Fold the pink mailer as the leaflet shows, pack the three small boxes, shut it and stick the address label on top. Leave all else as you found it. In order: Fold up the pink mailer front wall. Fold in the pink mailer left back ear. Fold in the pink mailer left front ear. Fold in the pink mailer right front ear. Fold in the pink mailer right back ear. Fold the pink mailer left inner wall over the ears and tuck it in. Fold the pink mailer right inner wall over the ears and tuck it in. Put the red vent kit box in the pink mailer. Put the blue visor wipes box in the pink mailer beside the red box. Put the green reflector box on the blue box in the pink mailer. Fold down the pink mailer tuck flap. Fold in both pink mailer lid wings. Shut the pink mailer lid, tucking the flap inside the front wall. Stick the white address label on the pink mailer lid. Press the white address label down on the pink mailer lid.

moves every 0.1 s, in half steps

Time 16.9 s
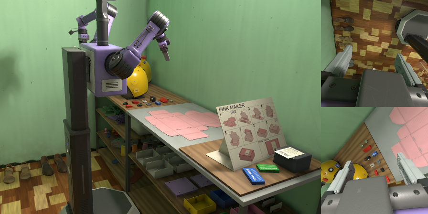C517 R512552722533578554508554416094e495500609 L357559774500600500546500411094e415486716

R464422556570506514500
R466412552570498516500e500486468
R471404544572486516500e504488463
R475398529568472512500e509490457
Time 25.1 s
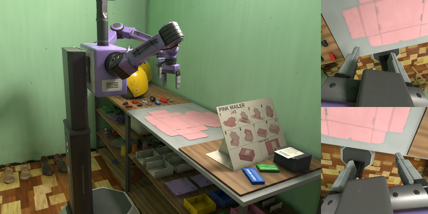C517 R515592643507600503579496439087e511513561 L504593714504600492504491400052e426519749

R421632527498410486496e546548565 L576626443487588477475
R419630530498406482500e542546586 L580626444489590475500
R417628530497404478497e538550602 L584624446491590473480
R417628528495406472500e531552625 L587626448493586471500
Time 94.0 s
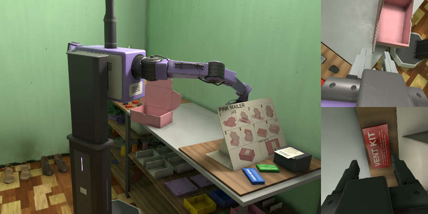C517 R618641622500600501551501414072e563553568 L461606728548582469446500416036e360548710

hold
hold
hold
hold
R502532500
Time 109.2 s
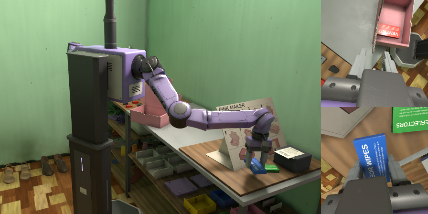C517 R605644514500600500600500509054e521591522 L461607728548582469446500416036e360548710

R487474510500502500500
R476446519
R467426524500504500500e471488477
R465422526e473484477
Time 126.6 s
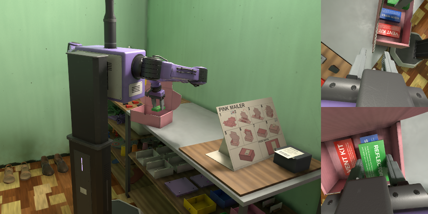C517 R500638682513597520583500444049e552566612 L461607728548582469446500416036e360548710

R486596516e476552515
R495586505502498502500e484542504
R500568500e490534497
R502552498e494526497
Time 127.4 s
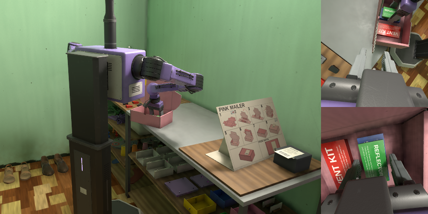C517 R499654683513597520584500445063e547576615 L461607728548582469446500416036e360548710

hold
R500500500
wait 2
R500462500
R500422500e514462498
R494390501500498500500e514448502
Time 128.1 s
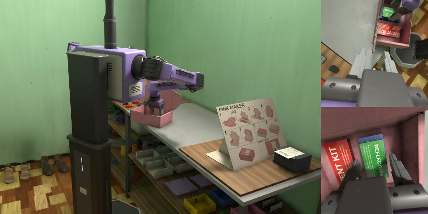C517 R499649683513597520584501445063e548573615 L461607728548582469446500416036e360548710

R486382500500494498500e511444507 L502504498
R476374503498488496500e504434518 L515524490
R470362505496480496500e499426522 L526544483500500500496
R471352509493470495500e495418523 L532552480
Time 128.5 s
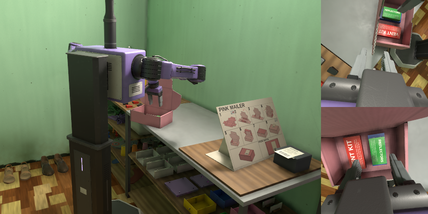C517 R495627684513597521587499451063e550562617 L463610727548582469446500416032e362549710

R477346513493460493500e490418521 L530546482500500498497e519508506
R486344522491448491500e486420520 L522534485e519510506
R494346533489436489497e480430520 L515524488500500500497e511510507
R504352548486422485500e473444527 L507514495
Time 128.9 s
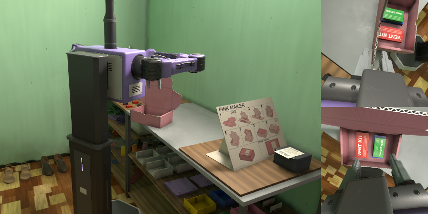C517 R493600687512597519597493478060e548548620 L467617724548582468445500416026e365551712

R507366564484408484500e464460536 L504506498500500500474
R515388579484398484500e455478545
R521416592484392484497e447494550 L500500500
R528452601486390484500e440520557
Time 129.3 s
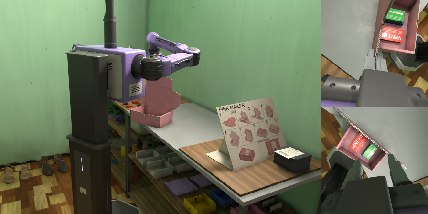C517 R495579700510598516592485537057e540543627 L468618724548582469446500416006e366551712

R535480607486396485500e432538558
R537508592491418489500
R532522569493444493500
R522522538497470494500
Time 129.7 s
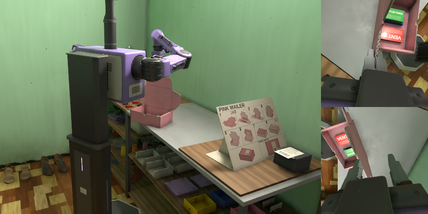C517 R500577716508599514558484580057e530548636 L468618724548582468445500416006e366552712

hold
hold
hold
hold
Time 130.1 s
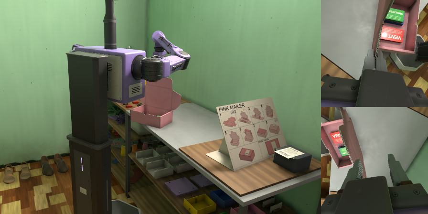C517 R502579718509599514554483583057e529549637 L468618724548582469446500416006e366552712

hold
hold
R502500502
hold
hold
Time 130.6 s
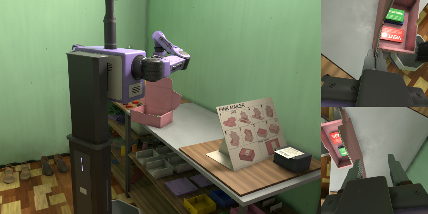C517 R502579718509599514554483583057e529549637 L468618724548582469446500416006e366552712

hold
R495528493
R488552483e517536490 Le500500502
R480562470500498500500
R473550461
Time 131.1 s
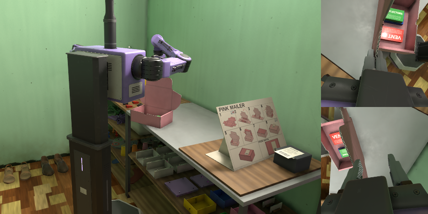C517 R500585716509599514553483583057e531554636 L468618724548582469446500416006e366552712

R470538451498500502500
R468536447493500505500e520520484
R470544451489500507500
R475556461485500508500
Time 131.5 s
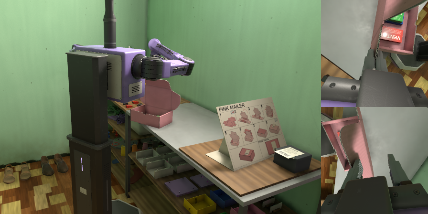C517 R495591707507599512554486583056e535557633 L468618723548582469445501417006e365552712

R483568472485500508500
R490574481485500508500e498540496
R495572491489500507500e496544496
R500564496491500505500e492542499
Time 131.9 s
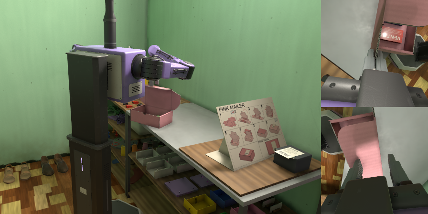C517 R492603703501600503554497584057e535563632 L468618724548582469445500416006e366552712

R502556500
R502552500494498503500
R502538502
R502524504498500500485
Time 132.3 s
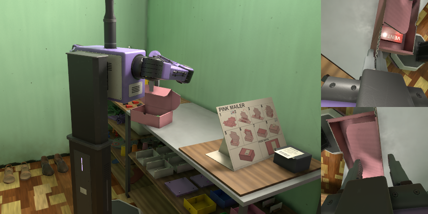C517 R492611703499600499554501584057e534568632 L468618724548582469445500416006e366552712

R503510506
R503506508502500500484 L500500500
R496504515 L495500507
R486502518 L488500516
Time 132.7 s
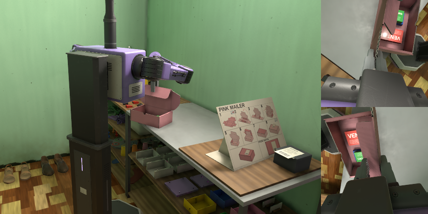C517 R493612704499600500554500584027e533568632 L468618724548582469445500416006e365552712

R480502522500500500500 L482500522
R480496522 L480500522
R493468511e489486511 L486500516
R508436499502498500504e508470501
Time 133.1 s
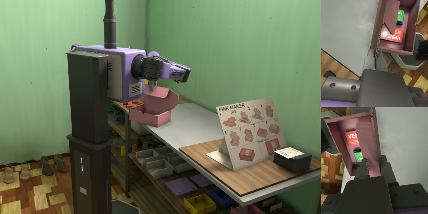C517 R490612708499600499554501584028e530567635 L465618728548582468445500417006e364552711

R525410487e525454491
R538410478504500504504e540454479
R560432465508500513500e563484452
R583458452513500525500e585518420
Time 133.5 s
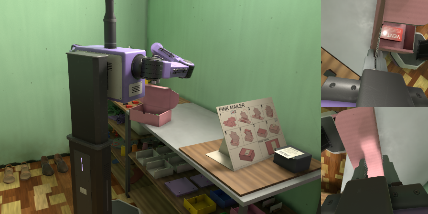C517 R495597704497600502554500584035e536560631 L464618728548582469446500416006e364552711

R608480441520500534500e598548386
R619492434522500538500e591560367
R617508434524500537500
R604522442522500536500e559544364
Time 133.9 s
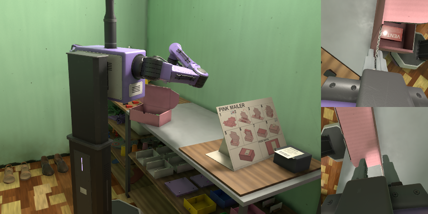C517 R515594693476596515554500584035e552570610 L465618728548582469446500416006e364552711

R587538452522500532500e546524374
R574548459519500528500e533510389
R568556464519498526500e524504397
R565554466519498524500e518498409
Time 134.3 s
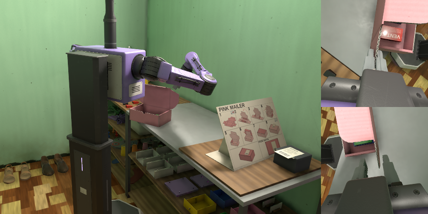C517 R529602685459587527554499584035e559573589 L464618728548582469446500416006e364552711

R546538477514500516500e511494438
R523518487e504498469
Re501498492
R498500500500500500500
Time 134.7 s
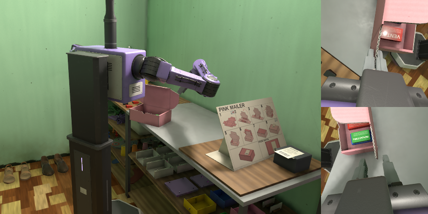C517 R535607682453582533554497584035e560572581 L465618728548582469446500416006e364552711

hold
hold
R489524511504500500500
R476546523506498497496
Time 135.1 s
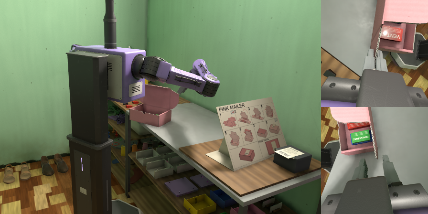C517 R535608683453582533554497584035e560573581 L464618728548582469446500416006e364552711

R469556528506498497500
R473548523505498495497
R482534516504500498500e491522509
R487524510502500498497
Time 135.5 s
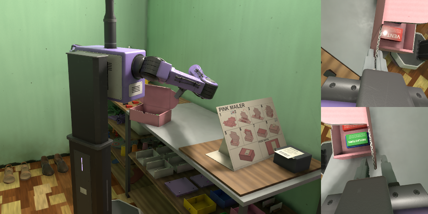C517 R530616687454582535553493585029e558577584 L464618728548582469446500416006e364552711

hold
R496506502500500500474
R498502500
hold
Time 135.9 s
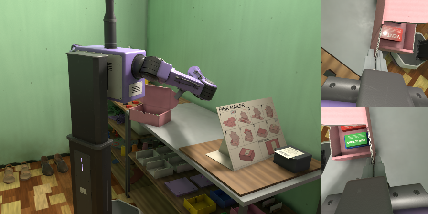C517 R529618688454582535553493585006e558578585 L464618728548582469446500416006e364552711

hold
R498500498500506500500 L500500498500496498500
R493500493500528502500 L497502492505474495500
R486502487502554504500 L492502485509448491500
R482502486502572504500e507492439 L491504477509430491500
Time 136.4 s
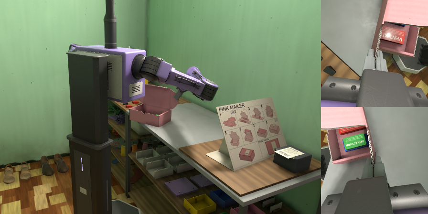C517 R529618687459581542565493576006e559577580 L464618727553582478457503410006e359551710

R479502488503578506500e502496449 L495504474505422491500
R482500500499578506500e499502476 L504502483497422494500
R485500512495578509500 L515502490492422499500
R486500520497578508500 L521502493490422499500e519488510
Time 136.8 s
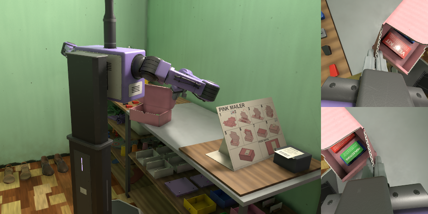C517 R525618685481580556593496538006e559577574 L463618724559581506504505400006e353548706

R484502522501578506500 L527504493494422497500e536498518
R483504524508578501500e485534544 L530508495501422492500
R483506526512578499500e476546555 L532510496505422489500
R483508530518576496500e467558564 L534512498510422485500
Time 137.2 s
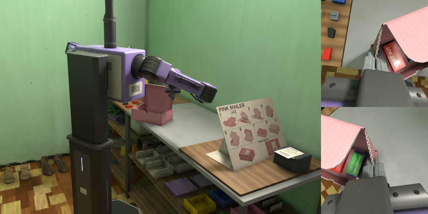C517 R522619689507578562600498491006e557581581 L468618722552579533550503413006e359548710

R486512534524576495500e458564569 L536516502512424482500
R488518536532572494500e447570563 L539520504517428476500
R490522531539564491500 L535524504523436471500
R493526523541544487500 L527528503527456471500
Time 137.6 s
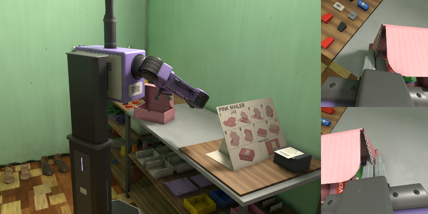C517 R520621694537567565586501449006e549593591 L473620723542567561583500444006e376554714

R498528514540522481500 L519532504531478474500
R499528508536508478500e503496506 L511532505532492478500
R495528507534500478500e531438539 L507532505534498480500
R496528502530496478500e543386578 L502532504534502482500
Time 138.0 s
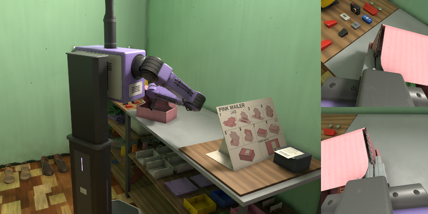C517 R519626696551545574581504441006e547594594 L475625723544547577588496452006e383564714

R504528500528492479500e533366597 L500534504534506484500
R512520497518494482500e515398577 L498526502527506489500
R512508499e503446542 L500516500515504494500
Re500482514
